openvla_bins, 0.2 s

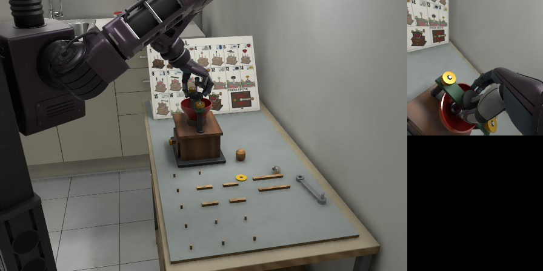R -21 -129 1207, 0 89 46, 94 -16 29, 42, tips 13 10 105, 20 66 106, 4 64 105, -8 34 48, -18 34 43. Base. Camera 656, 0 -89 -46

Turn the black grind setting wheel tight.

127 128 128 128 52 90 147 128 130 128 128 128 128 128 129 128 128 128 131 128 127 131 128 128 128
